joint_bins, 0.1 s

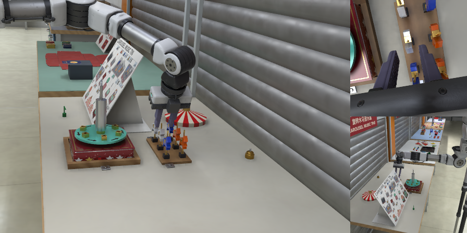R joints -16 96 109 73 93 95 33, 823 -99 105, -1 43 -90, 100 2 0, 32. Torso joints 678. Base. Camera 496 -1214 509, 29 90 -31, 96 -28 7

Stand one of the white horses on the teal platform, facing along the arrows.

128 128 128 128 128 127 128 74 128 128 128 128
